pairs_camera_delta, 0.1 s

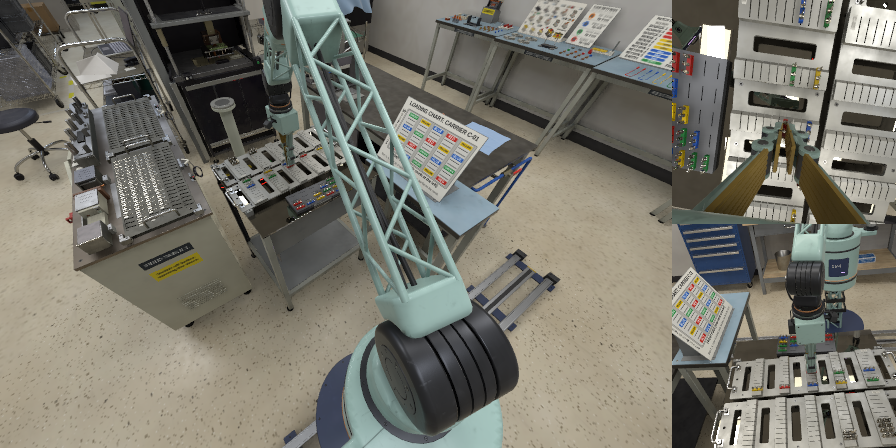R -213 -296 1164, 0 64 77, -62 -61 50, 6. Camera 795, 0 -64 -77

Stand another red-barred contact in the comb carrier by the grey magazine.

position x=+1 y=+3 z=+5 rotation rx=-0.1 ry=+0.1 rz=-0.1 grip=-6
